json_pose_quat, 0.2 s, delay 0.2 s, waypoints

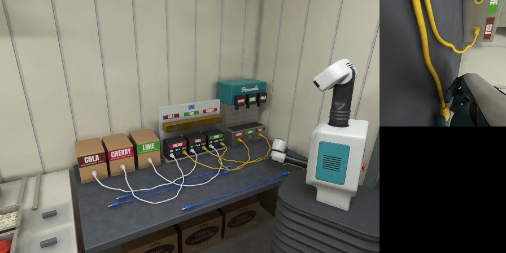R 293 -524 2, -50 -53 -68, 73 -68 -1, 12, tips 17 28 106, 17 66 107, 6 43 74, -10 41 66, -21 39 59. Base. Camera -49 999 753, 56 -75 -35, -80 -60 0
{"arm": {"position": [0.293, -0.524, 0.002], "rotation": [0.155, 0.840, 0.368, -0.366], "gripper": 0.012, "thumb": [0.017, 0.028, 0.106], "index": [0.017, 0.066, 0.107], "middle": [0.006, 0.043, 0.074], "ring": [-0.010, 0.041, 0.066], "little": [-0.021, 0.039, 0.059]}, "base": [0.000, 0.000, 0.000]}

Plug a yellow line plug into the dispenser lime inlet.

{"arm": {"rotation": [0.156, 0.840, 0.369, -0.366], "gripper": 0.005, "thumb": [0.018, 0.033, 0.106], "index": [0.018, 0.062, 0.108]}}
